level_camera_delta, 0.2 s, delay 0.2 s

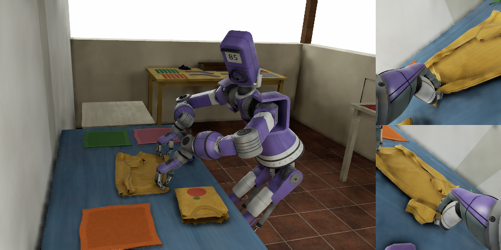R -87 736 1621, -2 100 0, -96 -2 -27, 1, tips 17 42 122, 21 58 125, 4 57 124, -13 54 122. L -71 742 1329, -3 100 -1, 96 4 27, 0, tips 16 -43 122, 21 -57 125, 4 -55 124, -12 -53 122. Base. Camera 1560, 1 32 95, 100 -5 0

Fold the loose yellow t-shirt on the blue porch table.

R480462494503500492499t501515494i499488496m500496499r500499500 L494480498503499491500t501486494i499512496m499503498r500501500 B500500500
